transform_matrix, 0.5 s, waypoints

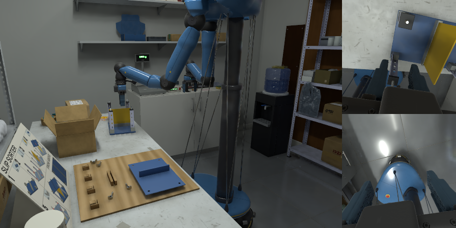R 260 -442 188, 0 0 -100, -78 -62 0, 94. L 547 205 205, 0 0 -100, 59 -81 0, 38. Base. Camera -219 1535 573, 30 -91 -28, -95 -31 0
right matrix: 0.622 -0.783 0.000 0.260 -0.783 -0.622 -0.001 -0.442 0.001 0.001 -1.000 0.188; gripper: 0.094
left matrix: 0.811 0.585 0.004 0.547 0.585 -0.811 -0.002 0.205 0.002 0.004 -1.000 0.205; gripper: 0.038
base: 0.000 0.000 0.000

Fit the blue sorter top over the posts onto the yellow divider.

right matrix: 0.622 -0.783 0.000 0.260 -0.783 -0.622 -0.002 -0.443 0.001 0.001 -1.000 0.187
left matrix: 0.787 0.617 -0.004 0.417 0.617 -0.787 0.005 0.362 0.000 -0.006 -1.000 0.182
